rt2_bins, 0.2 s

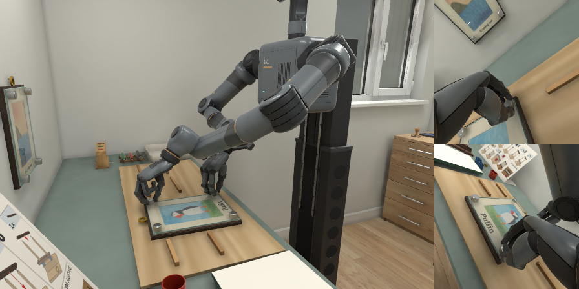R 383 41 42, 2 2 -100, 90 44 3, 13, tips 15 31 123, 25 61 124, 6 60 124, -14 43 57. L 600 25 44, 3 1 -100, -100 -3 -3, 13, tips 17 -31 123, 25 -61 125, 6 -61 124, -14 -43 56. Base. Camera 735 886 425, -38 -89 -23, -92 39 0

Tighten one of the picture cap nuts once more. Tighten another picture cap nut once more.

0 128 128 128 128 128 114 255 129 128 128 128 128 128 128 128 128 128 128 128 128 128 128 128 128 114 255 128 128 128 128 128 128 128 128 128 128 128 128 128 128 128
